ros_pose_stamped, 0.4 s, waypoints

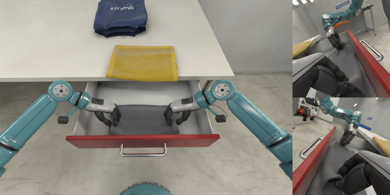R 415 -106 714, -29 21 -93, 26 96 13, 3, tips 14 38 123, 21 56 125, 4 56 124. L 414 132 714, -28 -22 -93, -28 95 -14, 2, tips 15 -35 126, 21 -52 126, 5 -52 126. Base. Head 0 56. Camera 187 0 1239, 56 0 -83, 0 -100 0
right_pose: {position: {x: 0.4154, y: -0.1064, z: 0.7137}, orientation: {x: -0.118, y: -0.976, z: -0.087, w: 0.161}}
right_gripper: {position: 0.0032}
right_thumb: {thumb_x: 0.0145, thumb_y: 0.0379, thumb_z: 0.1231}
right_index: {index_x: 0.0206, index_y: 0.0557, index_z: 0.1249}
right_middle: {middle_x: 0.0041, middle_y: 0.0564, middle_z: 0.1245}
left_pose: {position: {x: 0.4135, y: 0.1319, z: 0.7142}, orientation: {x: 0.129, y: -0.975, z: 0.091, w: 0.158}}
left_gripper: {position: 0.0018}
left_thumb: {thumb_x: 0.0146, thumb_y: -0.0349, thumb_z: 0.1255}
left_index: {index_x: 0.0210, index_y: -0.0517, index_z: 0.1260}
left_middle: {middle_x: 0.0050, middle_y: -0.0518, middle_z: 0.1260}
base: {forward: 0.0000, left: 0.0000, turn_left: 0.000}
head: {pan: 0.001, tilt: 0.979}

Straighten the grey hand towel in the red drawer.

right_pose: {position: {x: 0.4097, y: -0.1068, z: 0.7028}, orientation: {x: -0.115, y: -0.977, z: -0.082, w: 0.161}}
right_gripper: {position: 0.0005}
right_thumb: {thumb_x: 0.0166, thumb_y: 0.0498, thumb_z: 0.1191}
right_index: {index_x: 0.0201, index_y: 0.0459, index_z: 0.1210}
right_middle: {middle_x: 0.0044, middle_y: 0.0529, middle_z: 0.1235}
left_pose: {position: {x: 0.4087, y: 0.1325, z: 0.7035}, orientation: {x: 0.126, y: -0.975, z: 0.084, w: 0.162}}
left_gripper: {position: 0.0000}
left_thumb: {thumb_x: 0.0168, thumb_y: -0.0574, thumb_z: 0.1176}
left_index: {index_x: 0.0196, index_y: -0.0394, index_z: 0.1210}
left_middle: {middle_x: 0.0045, middle_y: -0.0454, middle_z: 0.1227}
base: {forward: 0.0001, left: 0.0001, turn_left: 0.000}
head: {pan: 0.001, tilt: 0.976}
